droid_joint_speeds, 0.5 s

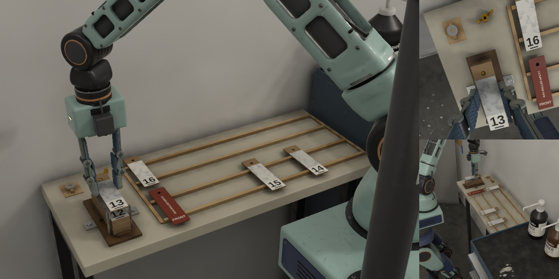R joints -36 40 1 92 -1 49 38, 465 318 88, 0 -1 -100, -1 -100 1, 35. Torso joints 396. Base. Camera -452 579 738, 76 -41 -51, -48 -88 -1

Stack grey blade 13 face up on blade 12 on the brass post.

[0.00, 0.05, 0.00, 0.01, 0.00, -0.05, 0.00, 0.81, 0.000, 0.000, 0.000, 0.000]
